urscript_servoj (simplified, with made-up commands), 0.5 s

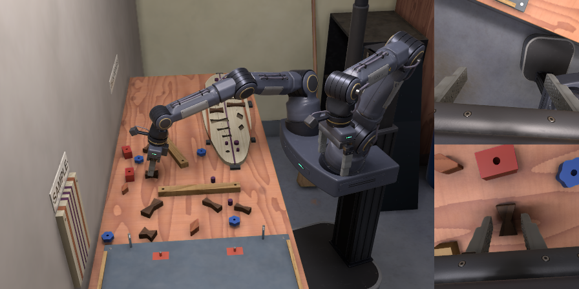R joints -24 80 -46 32 20 66 26, 722 -79 36, 23 -8 -97, -32 -95 0, 40. L joints 23 -8 -1 90 -18 90 -26, 299 435 308, 0 0 -100, 0 -100 0, 110. Torso joints 531. Base. Camera 946 1376 1080, -26 -80 -54, -95 33 -2
right: servoj([-0.4227, 1.3973, -0.8033, 0.5560, 0.3478, 1.1525, 0.4516])
right: rq_move(163)
left: servoj([0.4060, -0.1431, -0.0198, 1.5668, -0.3195, 1.5687, -0.4493])
left: rq_move(0)
set_torso([0.531])
set_base([0.000, 0.000, 0.0000])

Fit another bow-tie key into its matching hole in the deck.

right: servoj([-0.4197, 1.4092, -0.7992, 0.5643, 0.3485, 1.1335, 0.4545])
right: rq_move(235)
